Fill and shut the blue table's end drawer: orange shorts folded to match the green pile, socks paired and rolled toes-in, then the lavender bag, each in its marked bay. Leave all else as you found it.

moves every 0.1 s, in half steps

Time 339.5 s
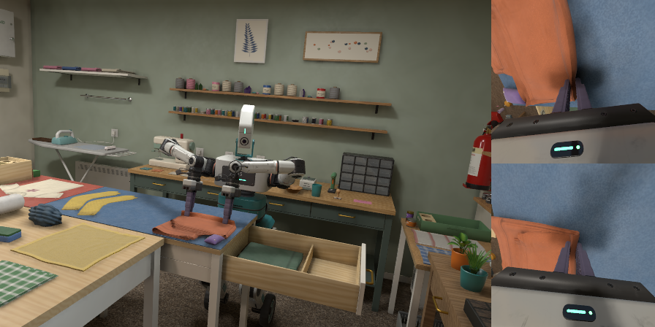C510 R438644652492597476533525591015e396571726 L485643636491597476533525591014e565575661

R497506497498500501492 L499506496498500500493
R497506497500500502493 L500510498500500500495
R497506497502500500493 L500510498502500499495
R499506498502500500493 L500510498502500499495
hold
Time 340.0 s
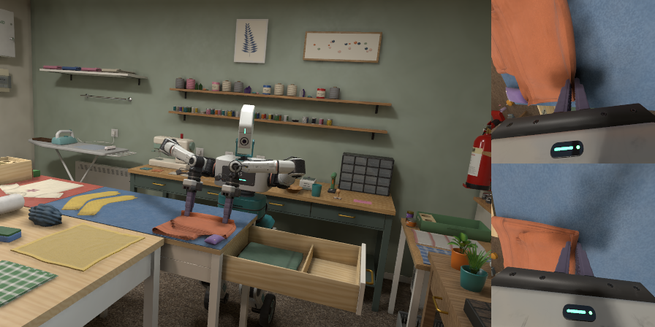C510 R438644652492597475533526591013e396571727 L484643635491596475533526591009e565575661

hold
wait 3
R498500500502500500500 L502504499502500499500
R498492500504502499500 L502496499505500497500
R496480499506502500500 L500486498505500497500
R498470500506500500500 L500476498505500497500
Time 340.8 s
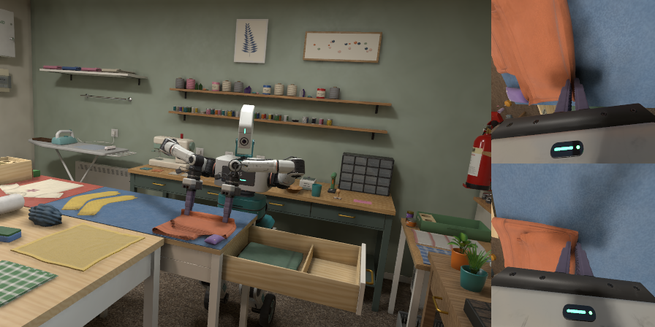C510 R437641652492597478533523591010e397570726 L484641635492597478533524591007e564575662

R498466500504500499495 L502470499507500496500
R498466500504500499495 L502468499
R498472500506500500495 L500474498504500499500
R500480500504500499500 L502482499e493488504
R498490500 L502492499500500498500
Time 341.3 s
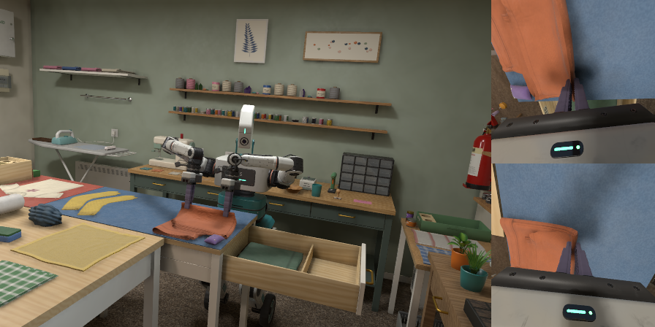C510 R437634652493598482533519592009e399568726 L485634635493598482534519592007e562572663

L500496500500500498500
hold
hold
hold
hold
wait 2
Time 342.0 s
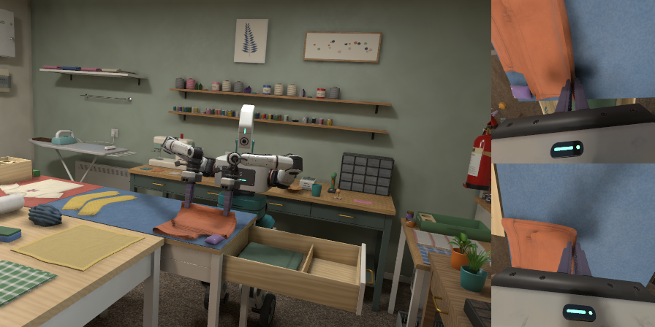C510 R437633652493598482533519592007e399568726 L484633635494598483534518592007e562572663

R500494502502500500500 L502494499
R500486500 L500486498
R499480498502500499500 L500478498502498499500
R497474497504500499500 L500474498505498497500
R497468497506500500500 L499468496505500497500
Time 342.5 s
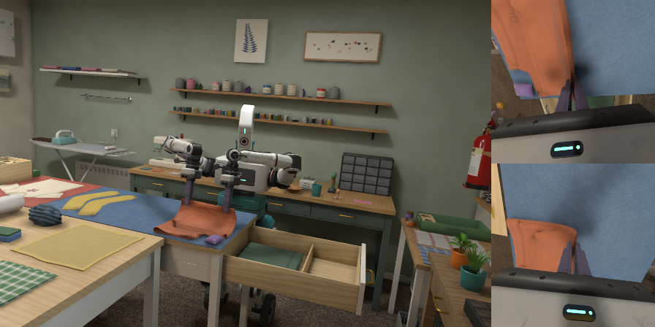C510 R437628651494599485534516593007e400567725 L484628634495599485533516593007e560571663

R499462496506500500500 L500462494504500499500
R498460493507500498500 L498458493504500499500
R496460493 L498458491505500497500
R496460493504500499500 L498460491505500497500
R496460493504500499500 L498460491
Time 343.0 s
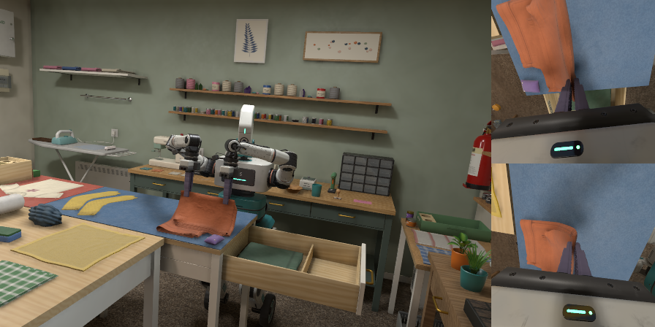C510 R436617649497599490534510594007e405565722 L484617632496599490533511594007e555568665

R496462491504500499500 L497460489502500499500e474482512
R497462489 L497462487
R495462486502500500500 L497462487502500499500
R495464486502500500500 L495462486502500499500
R495468488502500500500 L495466488
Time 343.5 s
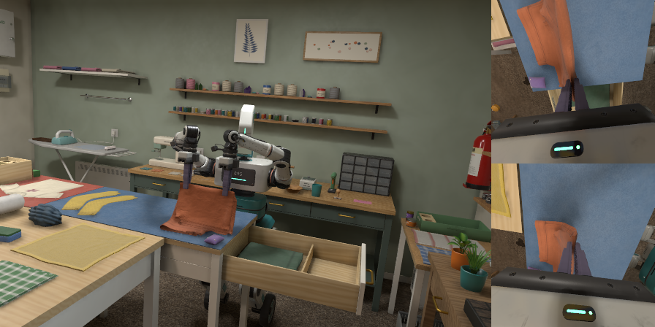C510 R435607646498600493534508594007e413563719 L483607629497600493534508594007e547565668

R494472490502500500500 L496472491500500498500
R496478493 L498480491
R497486495 L498486493
R499492498 L501492496
hold
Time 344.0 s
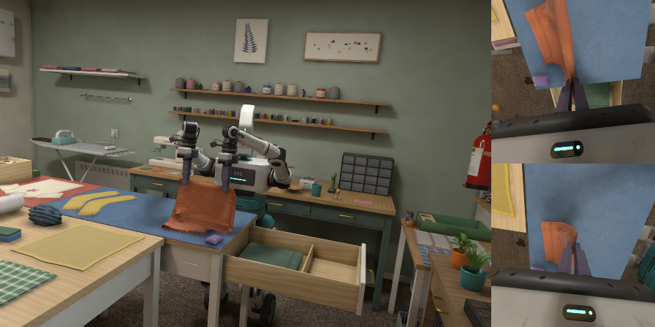C510 R434602644498600493534507594007e418562716 L482602627498600493534507594007e541564670

R500500500
hold
hold
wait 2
R500494500e506492500 L500494500
R500482500e506478500 L500482500e495480503
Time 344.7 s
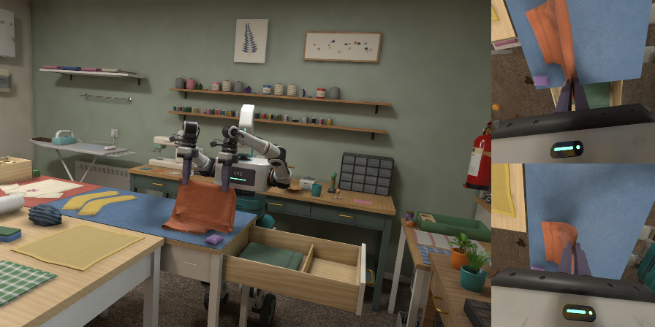C510 R434601644498600493534507594007e418562716 L482601627498600493534507594007e541564670

R500466502e504466499 L502466500e497464503
R500454502e507460498 L501454502e495458503
R500452502e509460498 L500450500e491460504
R498460500e502462499 L500460500e496462501
R498462500e502462499 L500462500e498462500
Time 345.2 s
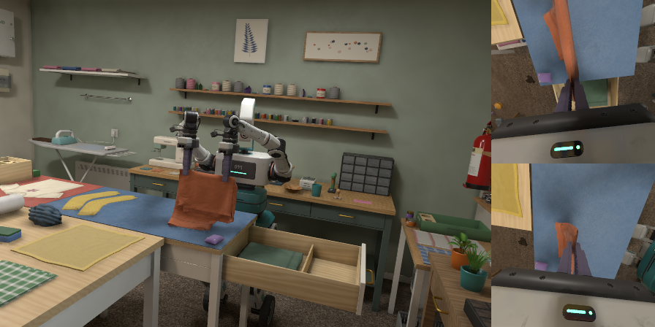C510 R434589644498600493534507594007e420551716 L482590627498600493534508594007e540553671

R500462500e500462498 L502462500e498462500
R500464502e500464498 L502464500e500462500
R500466502e500464500 L500466500e500464500
R500466500e500464500 L500466500e500466498
R500464500e500464498 L502464500e499464498
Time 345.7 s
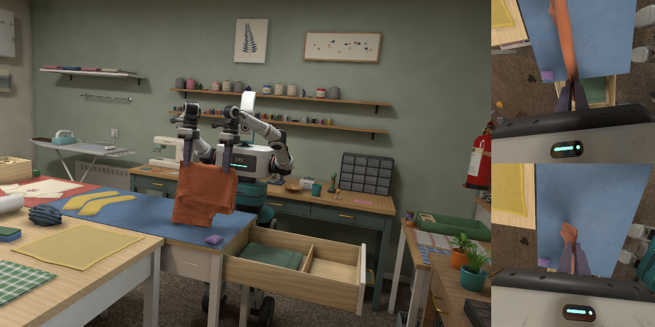C510 R434579644497600493534507594007e420541716 L482579627498600493534508594007e540543671

R500468502e496466499 L502468500e502464499
R500482502e492472500 L500480500e507470496
R498494500e494486500 L500494500e505486495
hold
hold
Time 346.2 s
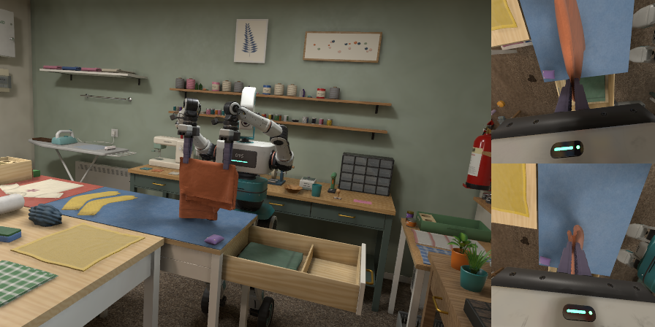C510 R434576644498600493534507594007e418536717 L482576627498600493534507594007e541538670

hold
hold
hold
hold
hold
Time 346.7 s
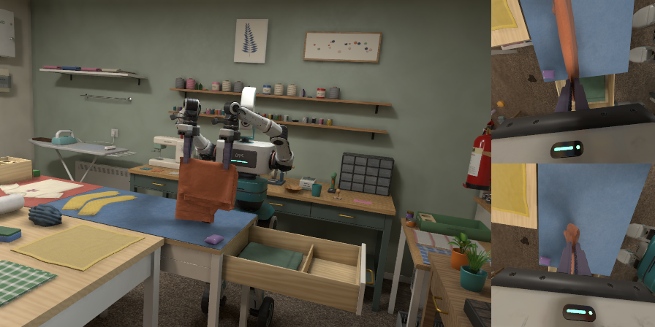C510 R434576644498600493534507594007e418536717 L482576627498600493534508594007e541538670

hold
hold
hold
hold
hold
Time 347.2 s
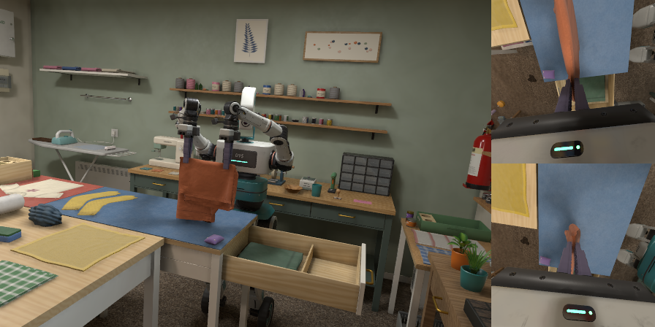C510 R434576644498600493534507594007e418536717 L482576627498600493534508594007e541538670

hold
hold
hold
hold
hold
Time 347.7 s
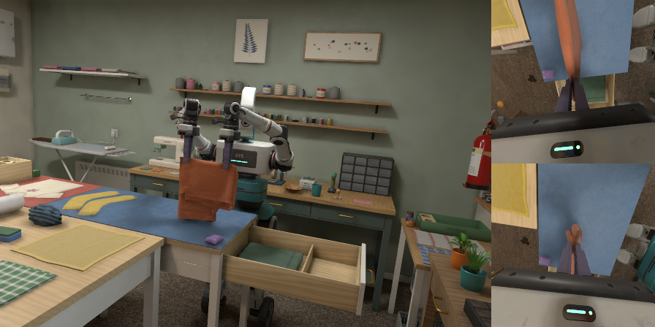C510 R434576644498600493534507594007e418536717 L482576627498600493534508594007e541538670

hold
hold
hold
hold
hold
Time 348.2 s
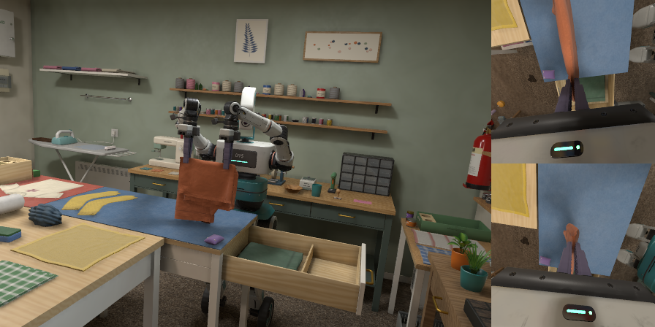C510 R434576644498600493534507594007e418536717 L482576627498600493534508594007e541538670

hold
hold
hold
hold
hold
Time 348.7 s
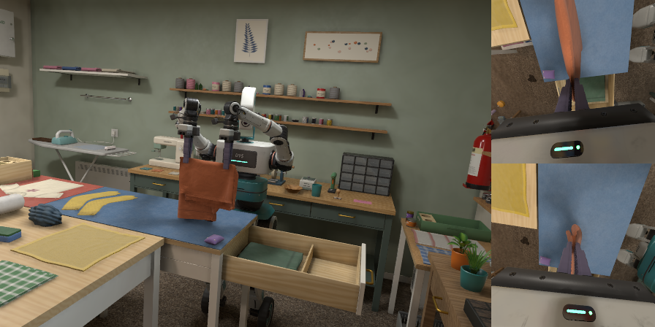C510 R434576644498600493534507594007e418536717 L482576627498600493534508594007e541538670

hold
hold
hold
hold
hold
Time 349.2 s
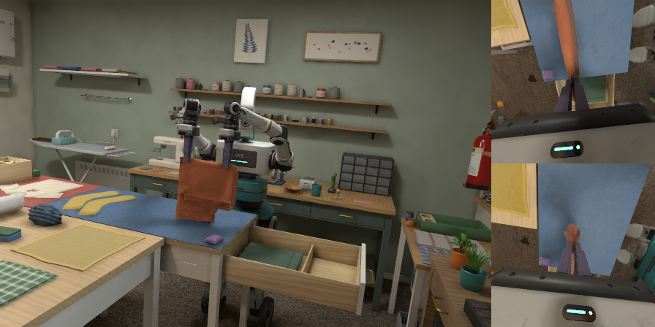C510 R434576644498600493534507594007e418536717 L482576627498600493534508594007e541538670

hold
hold
hold
hold
hold
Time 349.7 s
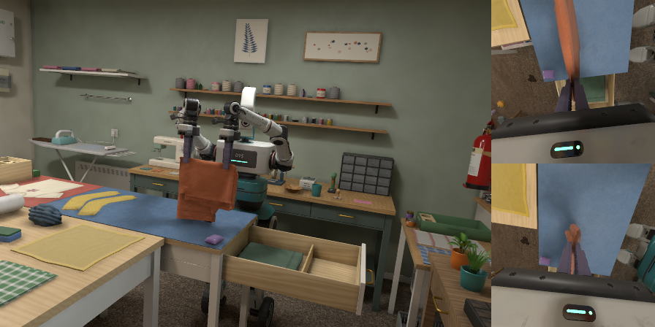C510 R434576644498600493534507594007e418536717 L482576627498600493534508594007e541538670

hold
hold
hold
B500500499
B500500494
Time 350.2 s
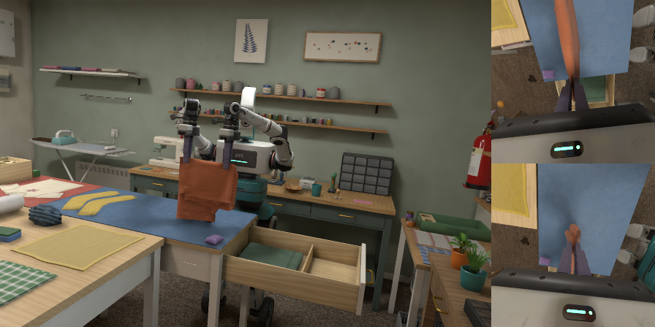C510 R434576644497600493534507594007e418536717 L481576627498600493534508594007e541538670

B500500488
B500500481
B500500475
R498500501 B500500469
B500500463
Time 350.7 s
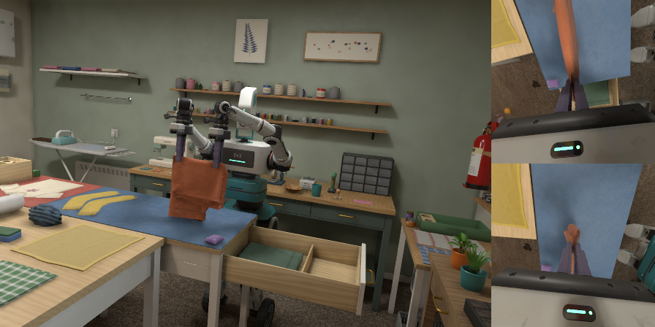C510 R425576650497600494541507591007e415536724 L471576629497600493541508591007e533538668

L498498501 B500500458
B500500453
R499498504 B500500447
B500500442
B500500438
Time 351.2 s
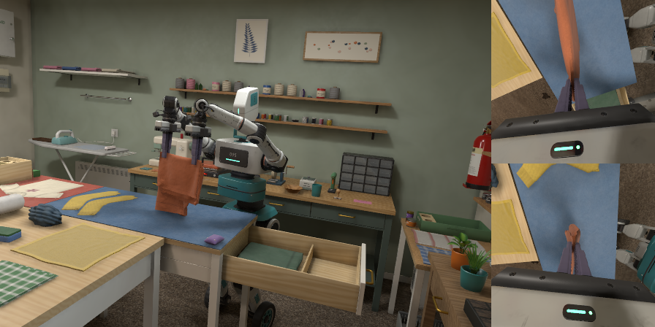C510 R402576671496600494560507580007e408535743 L442576641496600494560507580007e514538665

R500500502502502500500 B500500435
B500500431
L500500500 B500500427
R498498501500500500500 B500500424
B500500422
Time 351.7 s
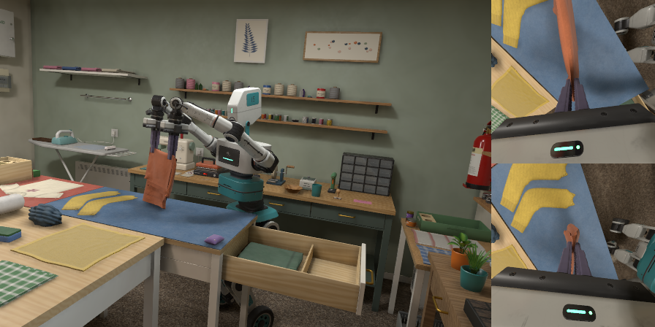C510 R379576705495600496580507559007e406536771 L410576664494600495580507560007e486538667

B500500421
B500500419
B500500418
B500500418
B500500418
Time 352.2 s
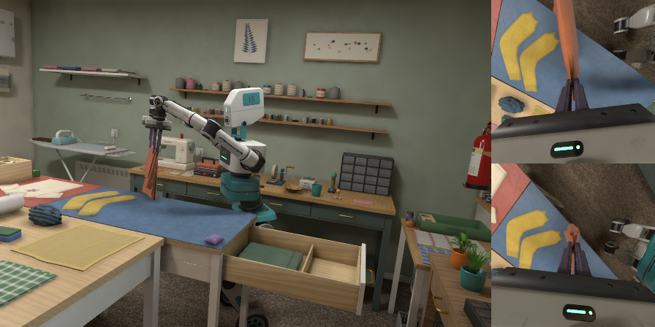C510 R367576748494600498595507531007e413536802 L383576700493600497594507532007e456538679

B500500418
B500500419
B500500421
B500500423
B500500426
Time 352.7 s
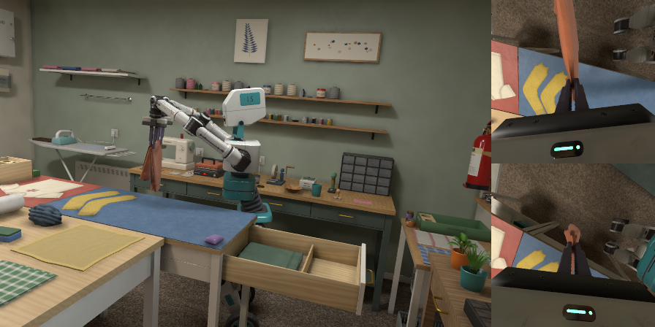C510 R369576792493600500600507501007e429536829 L369576741493600500600507501007e432538699

B500500429
B500500432
B500500435
B500500440
L500498498 B500500445
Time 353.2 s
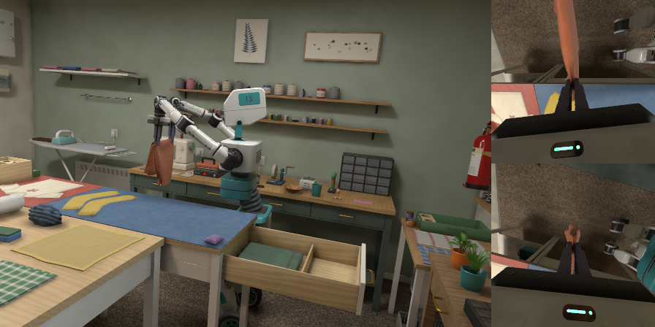C510 R380576826494600502597507476007e448536847 L367576777493600501597507476007e418538720

R500498498 B500500449
B500500454
B500500460
B500500466
B500500472
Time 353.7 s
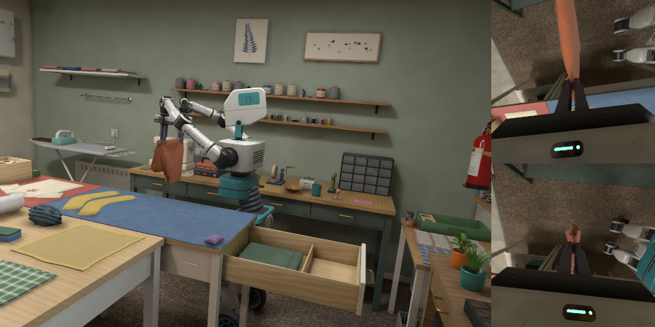C510 R391576845494600503592507461007e463536856 L371576799493600503592507461007e411538736

R500500498 B500500477
L499500496 B500500483
R499500498 B500500490
hold
R500498500
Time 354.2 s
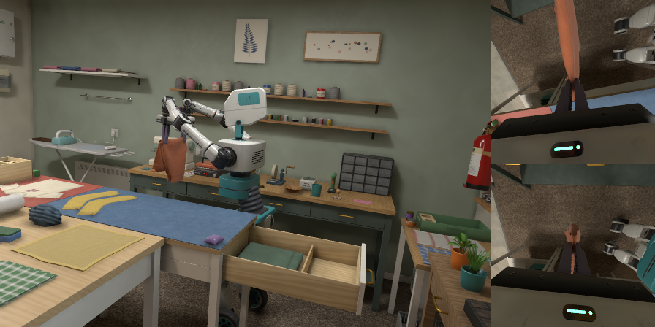C510 R394576850494600503590507457007e468536858 L373576804493600503590508457007e410538741

B498500500
B497500500
B496500500
B495500500
B493500500
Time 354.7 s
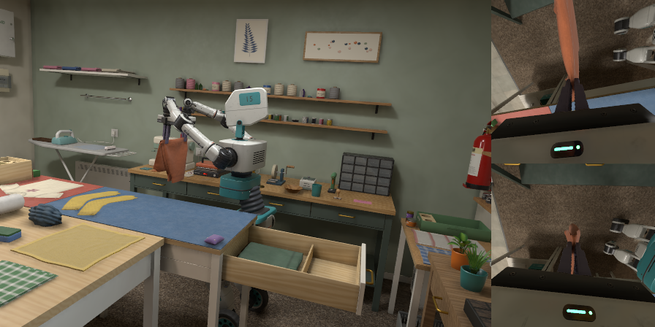C510 R396576849494600503590507457007e469536857 L374576804493600503590507457007e411538740

B492500500
B492500500
B492500500
B491500500
B490500500
